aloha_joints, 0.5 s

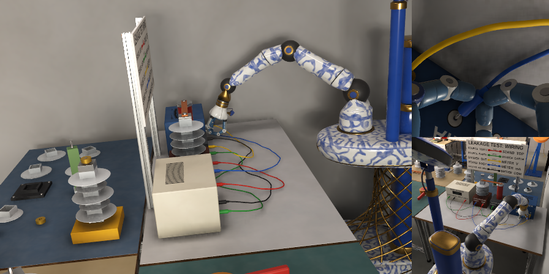R joints 22 53 19 73 -10 35 -116, 718 -91 28, 38 8 -92, -33 94 -6, 7, tips 0 -15 133, 8 7 131, -5 8 131. Torso joints 468. Base. Camera 403 2007 787, 15 -93 -34, -99 -13 -9
[0.388, 0.918, 0.336, 1.277, -0.182, 0.612, -2.023, 0.05, 0.000, -0.015, 0.133, 0.008, 0.007, 0.131, -0.005, 0.008, 0.131, 0.468, 0.000, 0.000, 0.000]

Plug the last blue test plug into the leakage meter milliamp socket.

[0.380, 0.929, 0.333, 1.260, -0.186, 0.604, -2.019, 0.00, 0.000, 0.003, 0.120, -0.009, -0.005, 0.115, 0.009, -0.005, 0.115, 0.468, 0.000, 0.000, 0.000]
